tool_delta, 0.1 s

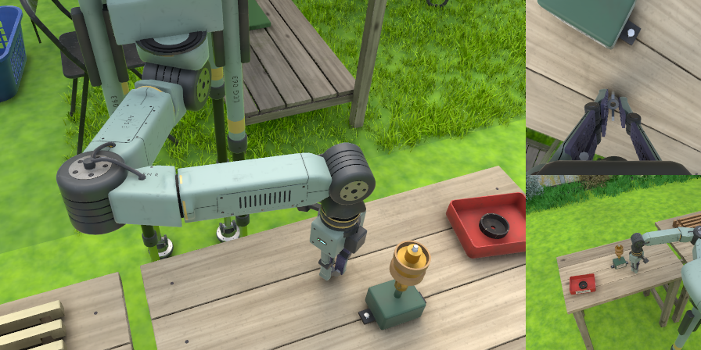R 124 775 506, 0 100 0, -67 0 -74, 16. Base. Camera 808, 0 72 69, 100 0 0

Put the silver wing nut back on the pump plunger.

R500500455500500500493 B500500500
